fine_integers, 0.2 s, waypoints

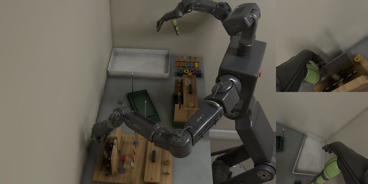R 470 -247 330, 0 0 -100, 100 1 0, 96, tips 15 -12 123, 21 106 124, 4 106 125, -13 107 122, -28 104 102. L 533 465 130, 0 0 -100, -95 -31 0, 13, tips 15 -33 124, 24 -60 125, 6 -61 126, -10 -40 66, -21 -39 59. Base. Camera -61 1376 1390, 30 -68 -67, -92 -40 -1
47004,-24653,32953,-22115,-22297,56,9600,1494,-1203,12307,2111,10564,12424,395,10632,12533,-1254,10668,12163,-2815,10435,10223,53295,46479,12987,25445,-18417,15,1266,1516,-3292,12439,2374,-6047,12538,582,-6070,12554,-967,-4050,6574,-2084,-3924,5921,0,0,0

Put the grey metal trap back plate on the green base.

47002,-24661,32958,-22113,-22294,39,9600,1492,-1200,12307,2112,10562,12425,393,10631,12533,-1256,10666,12164,-2816,10434,10224,53290,46476,12990,25448,-18425,10,691,1516,-3792,12439,2374,-5547,12538,582,-5570,12554,-974,-4058,6571,-2057,-3923,5901,-6,-12,2
